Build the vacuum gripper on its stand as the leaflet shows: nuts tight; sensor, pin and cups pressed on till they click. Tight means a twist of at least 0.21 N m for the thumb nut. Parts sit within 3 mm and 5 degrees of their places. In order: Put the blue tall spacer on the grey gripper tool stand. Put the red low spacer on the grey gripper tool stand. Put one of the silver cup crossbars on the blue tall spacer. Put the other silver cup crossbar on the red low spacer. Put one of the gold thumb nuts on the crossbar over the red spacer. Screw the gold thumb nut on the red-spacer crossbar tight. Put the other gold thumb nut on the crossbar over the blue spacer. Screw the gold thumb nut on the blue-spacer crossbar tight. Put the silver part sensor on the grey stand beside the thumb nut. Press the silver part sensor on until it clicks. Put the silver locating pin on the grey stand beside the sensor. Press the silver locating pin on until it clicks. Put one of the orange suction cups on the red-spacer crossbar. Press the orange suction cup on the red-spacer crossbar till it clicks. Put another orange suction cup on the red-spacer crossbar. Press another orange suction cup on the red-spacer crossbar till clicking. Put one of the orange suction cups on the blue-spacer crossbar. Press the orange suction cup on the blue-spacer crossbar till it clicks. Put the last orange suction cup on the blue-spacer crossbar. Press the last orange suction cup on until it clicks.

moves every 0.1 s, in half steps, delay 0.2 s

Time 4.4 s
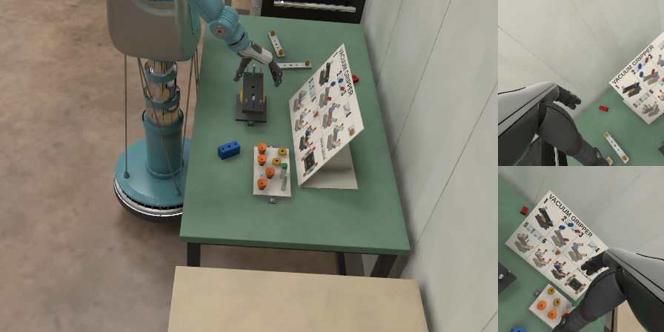C547 R532766584500600500600500499096t515488623i521606624m504606625e456668589 L548723679500600500400500501096t515512623i521394624m504394625e522685752

hold
B500500497
B500499490
B500497480
B500495470
B499494460
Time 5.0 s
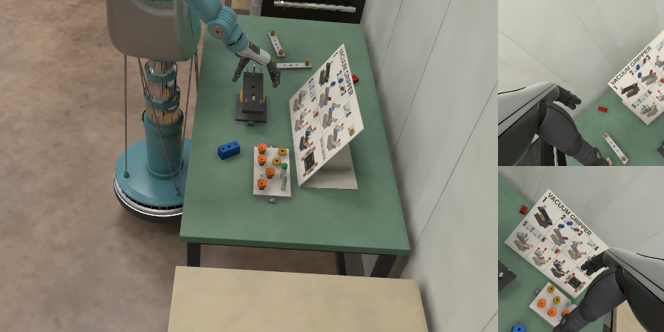C547 R530766583500600500600500498096t515488623i521606624m504606625e455668589 L548723678500600500400500502096t515512623i521394624m504394625e523685751

B499493451
B499492444
B499491437
B499490431
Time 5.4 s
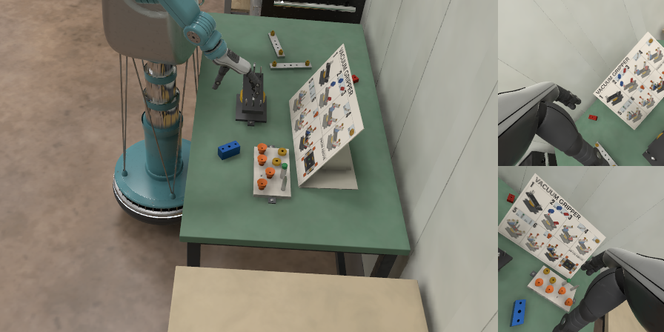C547 R513766570500600500599500484096t515488623i521606624m504606625e442668586 L544723661500600500401500516096t515512623i521394624m504394625e528685739

B499490426
B499489423
B499489421
B499489420
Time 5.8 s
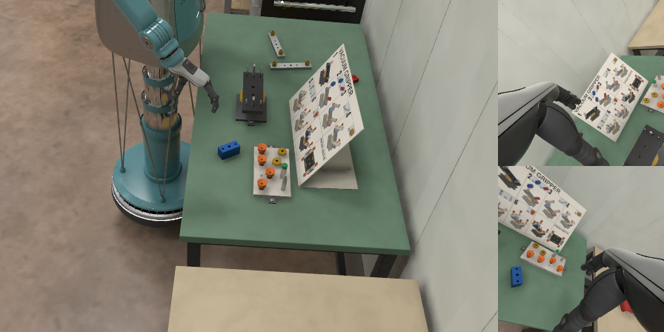C547 R488766556500600500594500467096t515488623i521606624m504606625e418668586 L535723640500600500406500533096t515512623i521394624m504394625e534685718

B499489421
B499489422
B499489425
B499490430
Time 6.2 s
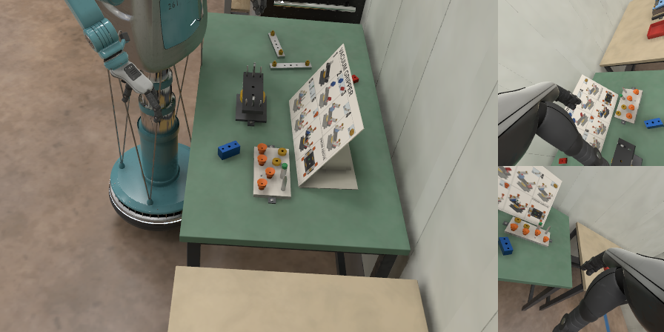C547 R447766545500600500582500443096t515488623i521606624m504606625e391668591 L515723614500600500418500557096t515512623i521394624m504394625e535685692

B499491436
B499492442
B499492449
B499494457
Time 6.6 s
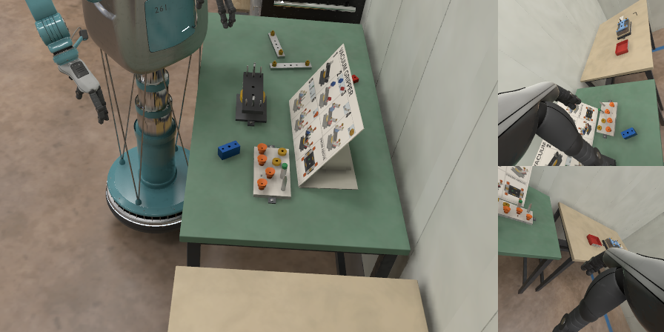C547 R415766545500600500568500427096t515488623i521606624m504606625e369668602 L495723597500600500432500573096t515512623i521394624m504394625e531685669

B500495467
B500497477
B500498487
hold
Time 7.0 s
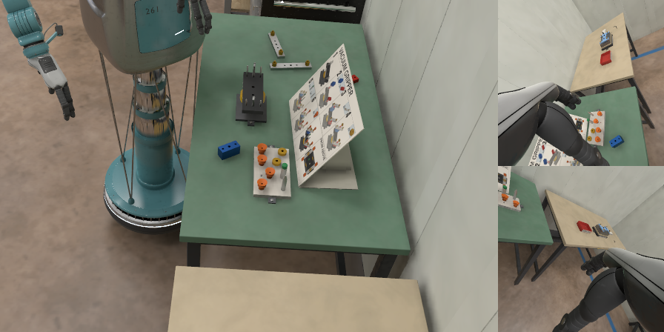C547 R396766547500600500559500419096t515488623i521606624m504606625e356668610 L482723590500600500441500581096t515512623i521394624m504394625e526685655

hold
hold
hold
hold
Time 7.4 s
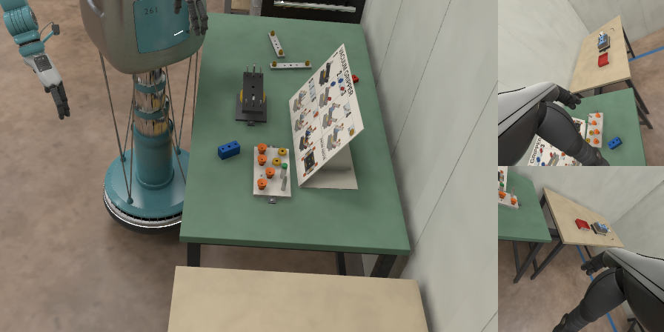C547 R394766548500600500558500418096t515488623i521606624m504606625e354668612 L481723589500600500442500582096t515512623i521394624m504394625e525685653

L510528497t500499500i500501500m500502500
L520558495t500493501i500507501m500507500
L533584492500502500500t500489501i500512501m500512500
L536598490t500485501i500514501m500512500
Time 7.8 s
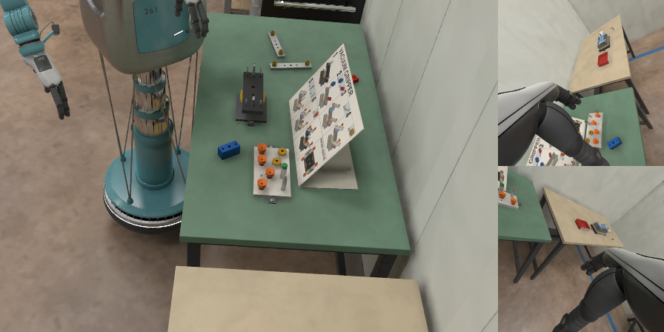C547 R394766548500600500558500418096t515488623i521606624m504606625e354668612 L482727589500600500442500582096t515511623i521396625m504395625e526686653

L538606489500502500500t500487500i500512500m500512500
L538608489500502500500t500488500i500511500m500512500
L538608489500502500500t500487500i500511500m500512500
L539608491500502500500t500494500i500505500m500511500
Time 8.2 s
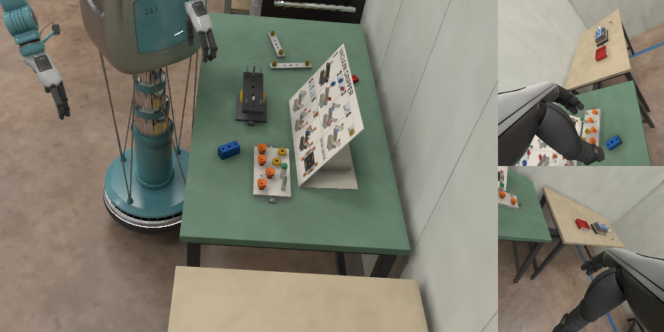C547 R394766548500600500558500418096t515488623i521606624m504606625e354668612 L490747587500600500444500583069t515495624i521412626m504410625e533696652

L539606491500502500500t500496500i500505500m500505500
L536606490500502500500t500497500i500504500m500504500
L536608490498502501500t500494500i500505500
L536608490498502501500t500499500i500502500
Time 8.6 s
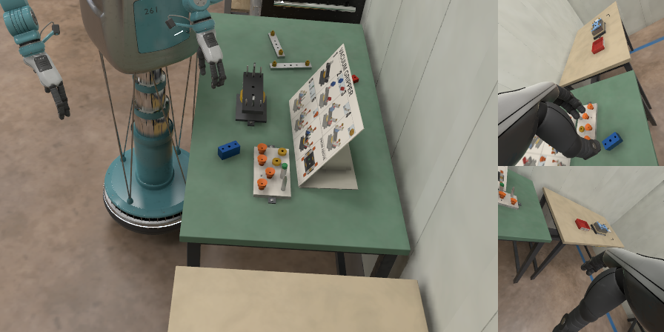C547 R394766548500600500558500418096t515488623i521606624m504606625e354668612 L498770585500600500445500583051t515486624i521420626m504421625e540708651

L536608490500502500500t500496499i500504499m500502499
L536608490t500501500i500499500m500499500
L534608491500502500500m500499500
L534608491
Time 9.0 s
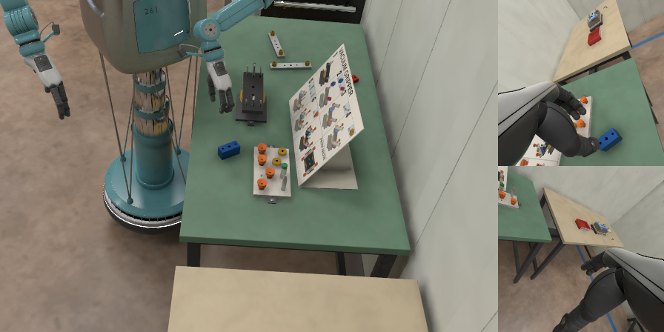C547 R394766548500600500558500418096t515488623i521606624m504606625e354668612 L504790583500600500446500584045t515483624i521424625m504423625e543721652

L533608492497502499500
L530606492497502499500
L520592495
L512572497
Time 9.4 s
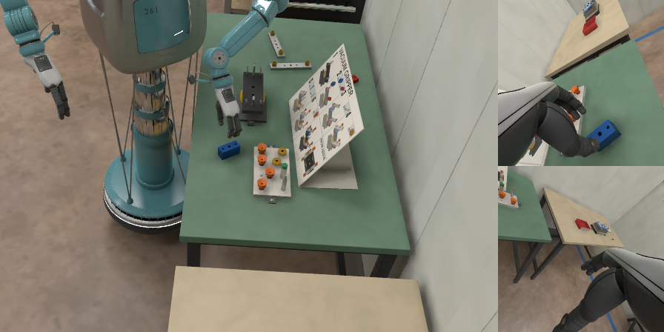C547 R394766548500600500558500418096t515488623i521606624m504606625e354668612 L512813581500600500447500585046t515484624i521423626m504422625e543735652

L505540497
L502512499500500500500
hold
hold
